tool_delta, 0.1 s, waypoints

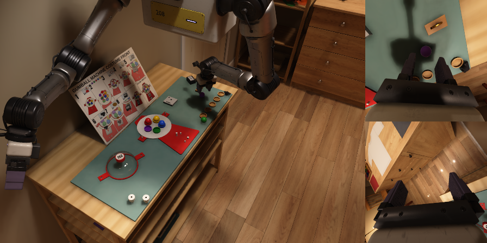R -440 627 444, -22 78 -59, -49 44 76, 94. L 115 924 1220, -10 97 24, 92 0 39, 46. Base. Camera 999, 0 69 72, 100 0 0

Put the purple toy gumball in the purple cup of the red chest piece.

R500500500500500501500 L499499514500500499500 B499499500
